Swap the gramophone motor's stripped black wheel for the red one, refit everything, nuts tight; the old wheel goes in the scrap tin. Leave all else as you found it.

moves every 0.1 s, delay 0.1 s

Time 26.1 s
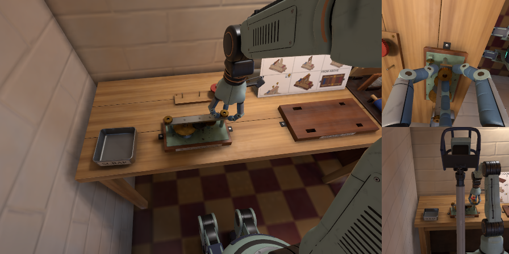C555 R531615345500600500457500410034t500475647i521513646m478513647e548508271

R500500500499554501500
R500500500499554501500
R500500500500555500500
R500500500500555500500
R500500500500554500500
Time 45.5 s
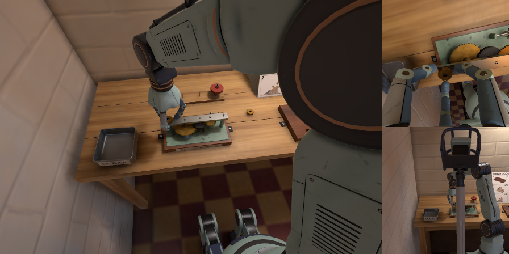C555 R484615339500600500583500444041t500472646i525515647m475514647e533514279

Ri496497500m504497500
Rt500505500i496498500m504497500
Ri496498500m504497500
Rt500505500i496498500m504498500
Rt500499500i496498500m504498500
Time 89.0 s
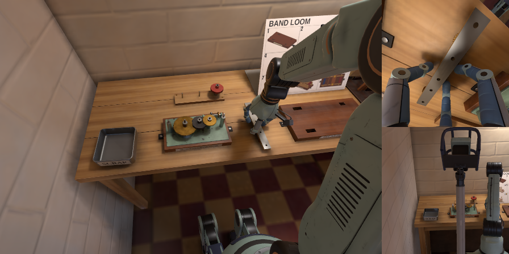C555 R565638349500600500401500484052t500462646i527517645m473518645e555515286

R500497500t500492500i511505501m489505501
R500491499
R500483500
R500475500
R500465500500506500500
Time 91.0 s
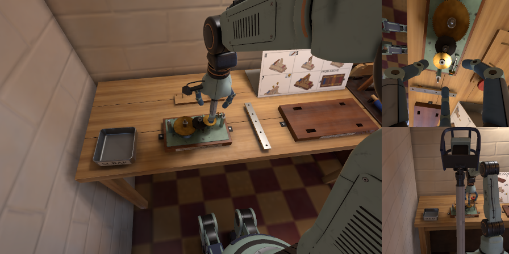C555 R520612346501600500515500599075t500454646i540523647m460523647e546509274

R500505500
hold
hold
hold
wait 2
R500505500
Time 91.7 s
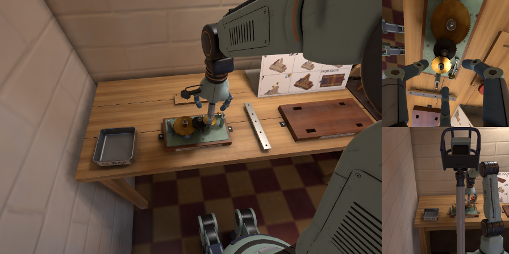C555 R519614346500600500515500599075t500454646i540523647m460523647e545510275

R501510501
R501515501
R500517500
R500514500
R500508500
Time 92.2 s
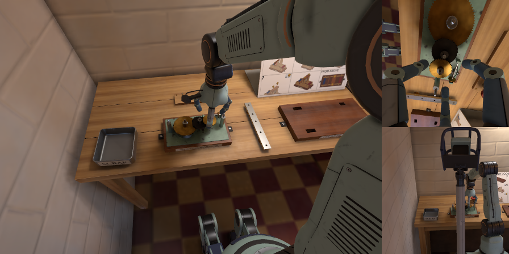C555 R519620347500600500515500599075t500454646i540523647m460523647e544511277

R500503500
hold
hold
Rt500505500i496498500m504498500
hold
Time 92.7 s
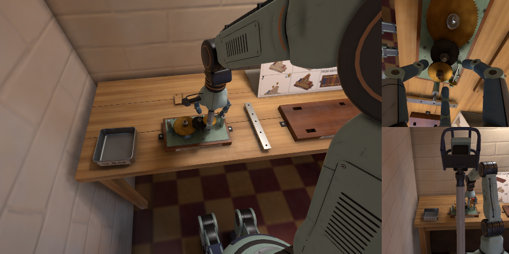C555 R519623347500600500514500599074t500455646i539522647m461523647e544512278

Ri496498500m504498500
Rt500505500i496498500m504498500
Ri496498500m504498500
Rt500501500i496497500m504498500
Rt500499500i496497500m504497500
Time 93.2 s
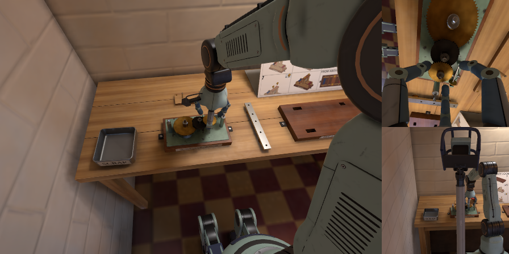C555 R519622347500600500514500599062t500461646i534520647m466520647e544511278

Ri496497500m504497500
Ri495498500m504497500
Ri495498500m504498500
Ri495498500m504498500
Ri496497500m504498500
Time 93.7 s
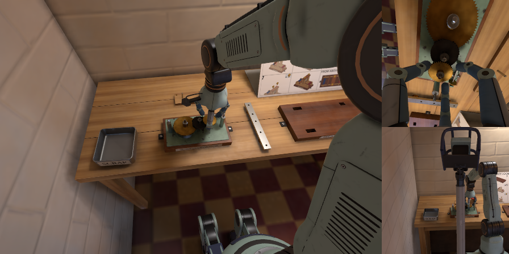C555 R519622347500600500514500599053t500459646i527516647m472516647e544511278

Ri496497500m504498500
Ri496497500m504498500
Ri496498500m504498500
Ri495498500m504498500
Ri495498500m504498500
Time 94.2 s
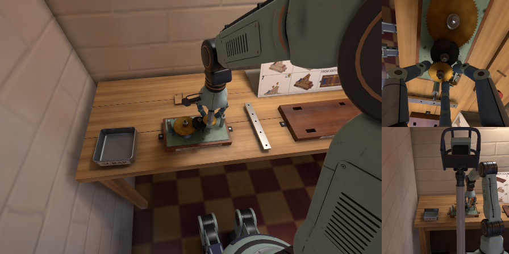C555 R519622347500600500514500599045t500459646i522512647m477513647e544511278

Ri496497500m504498500
Ri496497500m504497500
Ri500499500m504497500
Rt500501500i498499499m501499499
Rt500506499i493496496m506497497
Rt500511498i487493494m510494495
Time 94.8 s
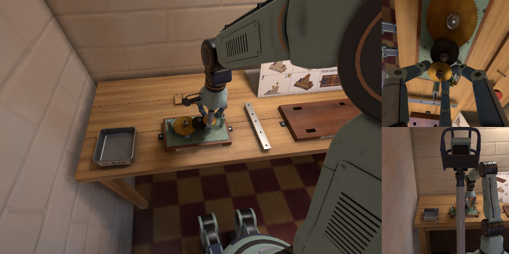C555 R519622347500600500514500599040t500459647i518511647m481511647e544512278

Rt500513497i486491492m513492493
Ri487491493m512492494
Ri489491494
hold
Ri489490494m510492494
hold
R500499500
R500494500
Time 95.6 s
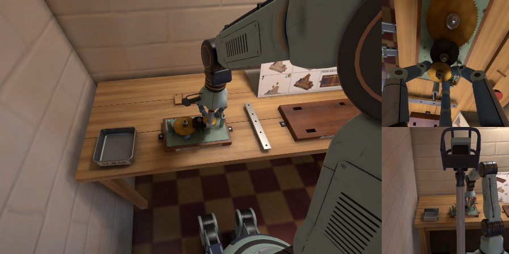C555 R519623347500600500515500599036t500460646i515510646m484511645e544512278

R500488500
R500479499i490490494m509491495
R501470499
R500461500
R498456502
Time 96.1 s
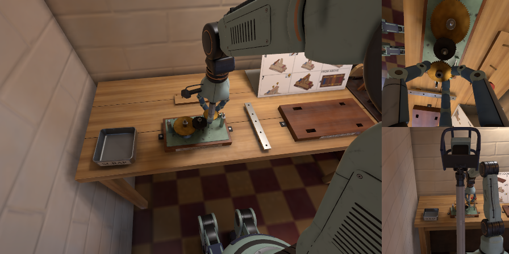C555 R519609347500600500515500599036t500460646i515510646m484510645e546509273

R491463515
R483477531i491490494m508491495
R476491541
R474501543
R474504543
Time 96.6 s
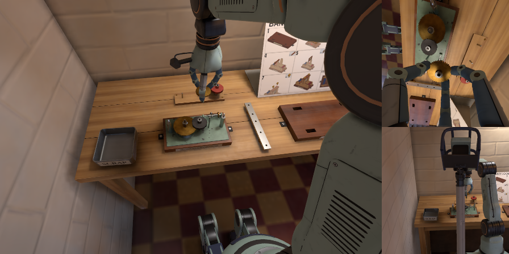C555 R511598361500600500515500599036t500459646i515509646m484510645e543512280

R475505543
R475507543i492490495
R475511542
R480520533
R487527523
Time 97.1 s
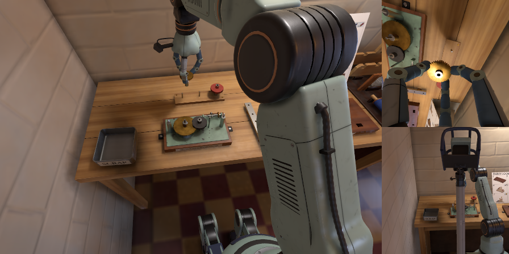C555 R498603384501600499515501599036t500459647i515509646m484509645e532531302

R493527513i492490495m507492496
R498522505
R500515501
R500507500
hold
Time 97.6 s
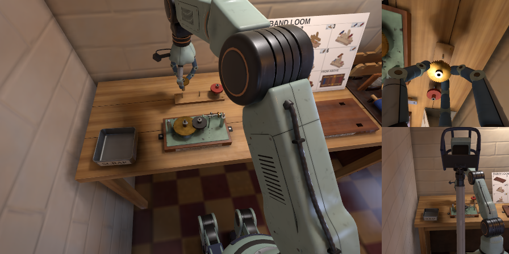C555 R495615389500600500515500599036t500459647i516509646m483509645e528540309

hold
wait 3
R499500501
R498502501i493490495m506491496
R496503501
R496504501
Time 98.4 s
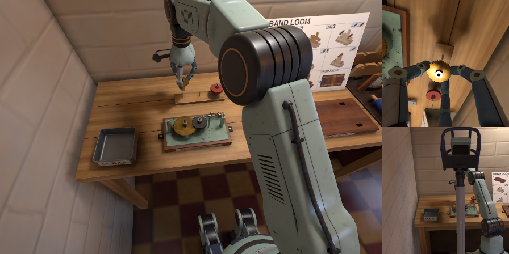C555 R494615389500600500515500599036t500459647i516509646m483509646e527540309

R498504501
R500504501
R500504500
R500504500
R500503500
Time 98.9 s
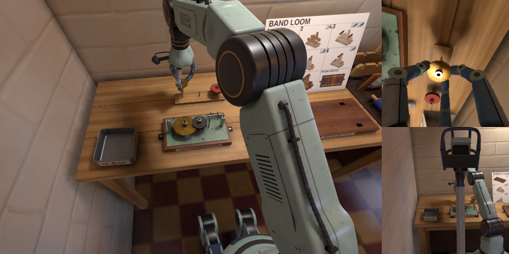C555 R493618389500600500515500599036t500459647i516509646m483509645e527541310

R500503500
R500503500
R500502500m505492497
R500502500
R500502500
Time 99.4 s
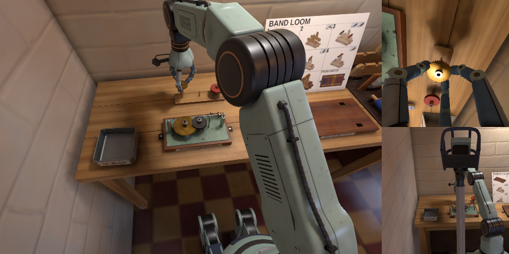C555 R493619389500600500515500599036t500459647i516509646m483509646e527542310

R500503500
hold
R500501500
hold
hold
R500504500
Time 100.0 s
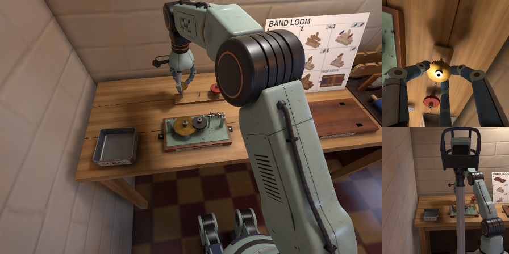C555 R493621389500600500515500599036t500459647i516509646m483509646e527542311

R500509500
R500512500
R500511500i494490496
R500508500
R500504500t500510497i495493497m505494497
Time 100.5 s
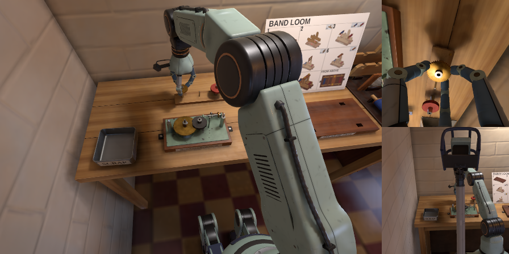C555 R493625389500600500515500599036t500459647i516509646m483509646e527543311

R500502500t500503499i498498499m502498499
R500501500t500499500i501501500m499501500
Rt500497500i503502500m497502500
Rt500495500i505502500m495502500
Rt500485500i525514500m476513500
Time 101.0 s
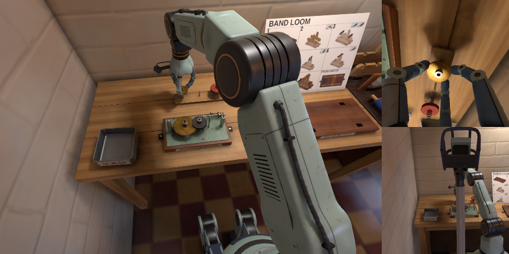C555 R493627389500600500515500599040t500457646i517510646m482510646e527543311

Rt500490500i522513500m479512500
Rt500497500i517510500m484510500
R500497500t500512500i501501500m500501500
R500492500t500515500
R500484500
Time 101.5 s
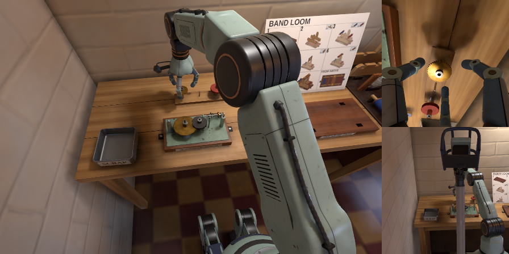C555 R493626389500600500515500599073t500452647i537522647m462521646e527543311

R500474500t500505500
R502468494500499500500
R506466483500497500500
R511470471500494500500
R515482459500492500500
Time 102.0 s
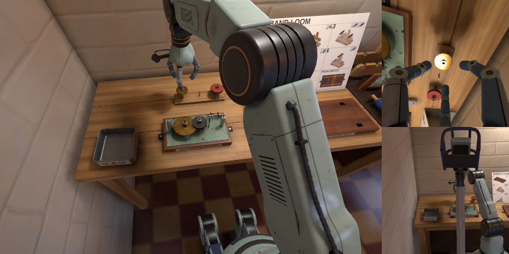C555 R495610384500600501511499599064t500460647i535520647m465520647e530532303

R516493453499492500500
R517498452499491500500
R517499453499491499500
R517499451500491499500
R516502454500492500500
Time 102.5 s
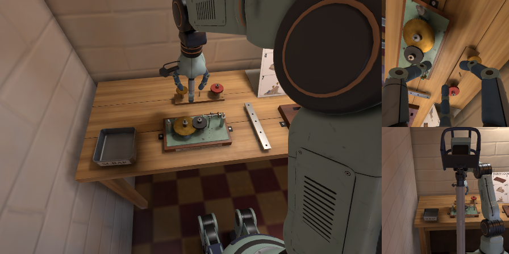C555 R503607362500600500497500600063t500460647i535520647m466520647e538517286

R514509460499494500500
R510516471
R506520484499499500500
R503518494
R501512499
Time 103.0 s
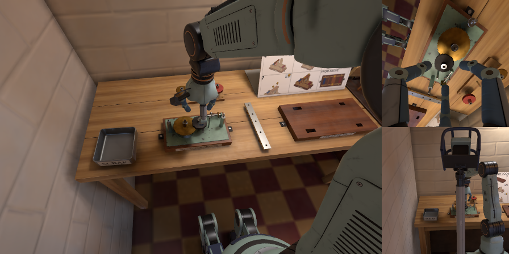C555 R510613343500600501487499599063t500460647i535520647m466520647e544509274

R500505500
hold
hold
hold
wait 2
R500505501
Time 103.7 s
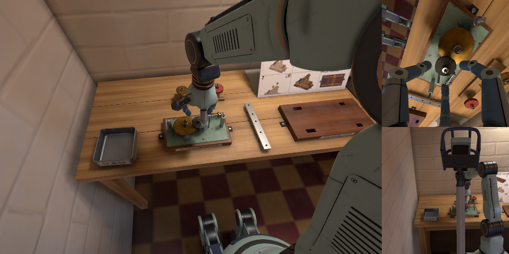C555 R510616343500600500487500599063t500460647i535520647m466520647e543510275

R500511501
R500516501
R500517500
R500513500
R500507500
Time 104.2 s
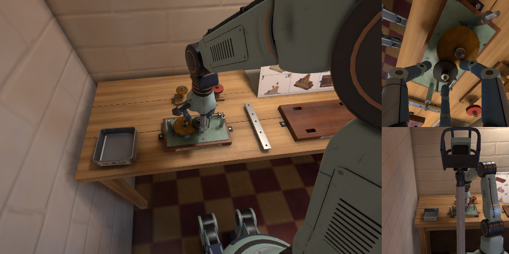C555 R510624343500600500487500599063t500460647i535520647m466520647e542512278

R500503500
hold
hold
Rt500505500i496497500m504498500
hold
Rt500505500m504498500
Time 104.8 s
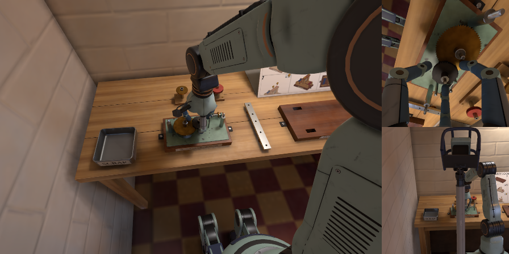C555 R510624343499600501487499599060t500463647i534519647m467519647e542512278

Rt500505500i495498500m504498500
Rt500505500i495498500m504498500
Rt500501500m504498500
Ri496497500m504497500
Ri496497500m500500499
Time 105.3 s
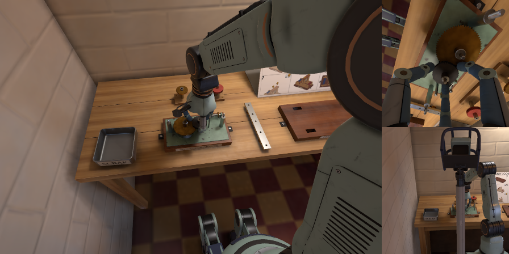C555 R510624343499600501487499599050t500466647i529517647m472516647e542512278

Ri496498500m499500500
Ri496498500
Rt500503499i497499499m504498499
Rt500508497i492495497m509495497
Rt500512496i487492495m514492495
Rt500512497i486492495m514491495
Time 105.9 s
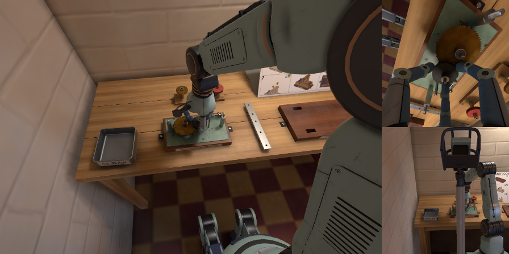C555 R510624343499600500487499599047t500468646i527516646m473516646e542512278

Rt500511497
hold
Ri487492496
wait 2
R500495500
R500488500
R500479500
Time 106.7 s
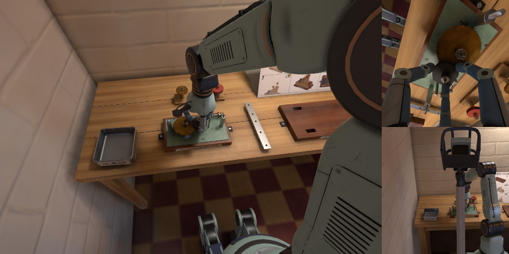C555 R510623343500600500487500599046t500468646i527515646m473516646e542512278

R500470500
R499459500
R496454498
R481463494
R464477489
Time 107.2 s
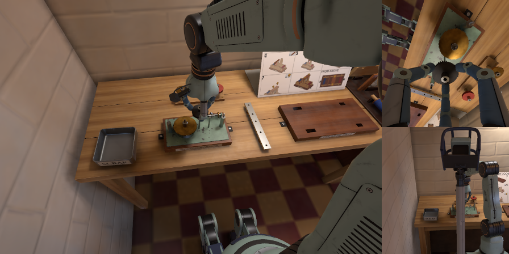C555 R508603342500600501487499599046t500468646i527515646m473516646e545508270

R453490486
R449498485
R449502485i487492495m512490495
R450502486
R450502485
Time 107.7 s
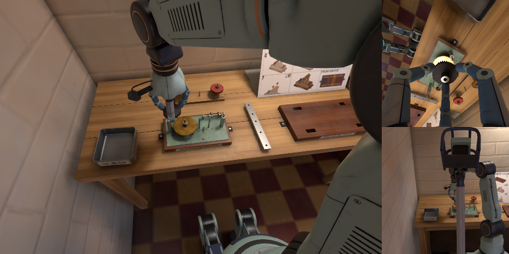C555 R485599335500600501487499599046t500468646i527515646m473516646e539510272

R449502484
R449502485
R450503486
R451505486499499501500
R452508486
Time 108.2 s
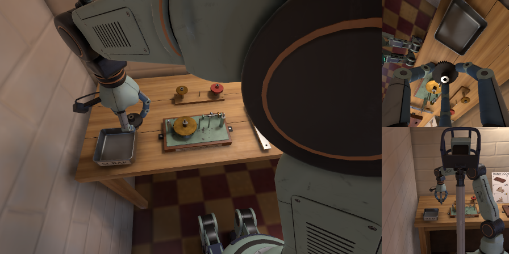C555 R454601327501600501487499599046t500468646i526515646m473515646e521517277

R460517488
R472526491
R484527495
R493524499
R499515500
